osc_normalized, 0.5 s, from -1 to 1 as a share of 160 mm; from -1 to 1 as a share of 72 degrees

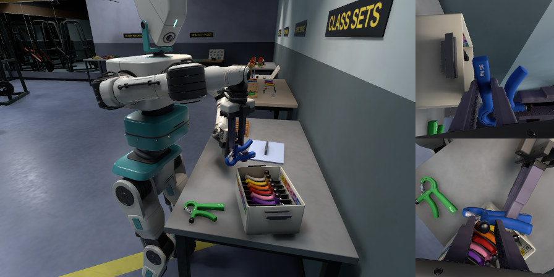R 386 6 232, 0 0 -100, 49 87 0, 34. L 406 58 157, 70 -71 3, 5 9 99, 21. Base. Camera 616 -768 606, -38 83 -40, 91 41 -1

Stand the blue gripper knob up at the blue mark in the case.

[-0.001, -0.001, -0.003, 0.003, -0.001, 0.000, 0.99, 0.000, 0.000, 0.000, 0.000, 0.000, 0.000, 1.00, 0.000, 0.000, 0.000]
